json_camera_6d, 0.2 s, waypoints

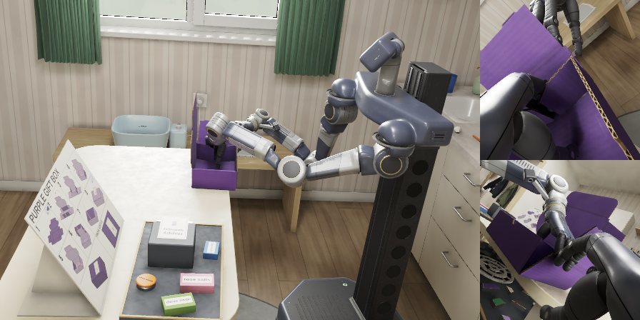R -21 -55 2157, -44 82 -36, -26 -50 -83, 56, tips 15 11 124, 24 81 125, 6 83 125, -9 40 66, -21 39 60. L -80 2 2059, -11 85 52, 0 52 -85, 55, tips 14 -13 124, 21 -82 126, 4 -83 125, -12 -80 122, -28 -105 102. Base. Camera 1747, 7 -90 -43
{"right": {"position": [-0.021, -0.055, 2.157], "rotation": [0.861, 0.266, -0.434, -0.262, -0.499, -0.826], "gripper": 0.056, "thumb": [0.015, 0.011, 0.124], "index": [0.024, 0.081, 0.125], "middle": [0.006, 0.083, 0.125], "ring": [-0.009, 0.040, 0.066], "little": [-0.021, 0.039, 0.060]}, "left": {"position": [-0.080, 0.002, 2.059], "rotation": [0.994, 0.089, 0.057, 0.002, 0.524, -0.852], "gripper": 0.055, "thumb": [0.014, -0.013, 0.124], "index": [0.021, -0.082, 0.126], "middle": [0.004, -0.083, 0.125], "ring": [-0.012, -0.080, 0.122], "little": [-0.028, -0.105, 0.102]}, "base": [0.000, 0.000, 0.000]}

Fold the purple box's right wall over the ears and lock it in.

{"right": {"position": [-0.023, -0.049, 2.157], "rotation": [0.865, 0.268, -0.424, -0.263, -0.477, -0.838], "gripper": 0.056, "thumb": [0.015, 0.011, 0.124], "index": [0.024, 0.083, 0.125], "middle": [0.006, 0.082, 0.125], "ring": [-0.009, 0.040, 0.066], "little": [-0.021, 0.039, 0.060]}, "left": {"position": [-0.081, 0.017, 2.066], "rotation": [0.995, 0.078, 0.054, 0.004, 0.537, -0.844], "gripper": 0.039, "thumb": [0.015, -0.020, 0.124], "index": [0.021, -0.080, 0.126], "middle": [0.004, -0.082, 0.125], "ring": [-0.012, -0.079, 0.122], "little": [-0.028, -0.105, 0.102]}, "base": [0.000, 0.000, 0.000]}
